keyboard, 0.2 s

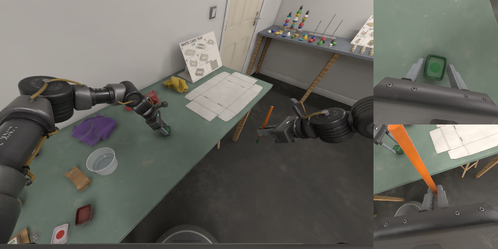R 302 441 361, -43 74 51, 77 0 64, 10. L -119 594 504, 42 90 8, 20 0 -98, 60. Base. Head 0 48. Camera 640, 0 74 67, 100 0 0

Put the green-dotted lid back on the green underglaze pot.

R> x10 L> z5
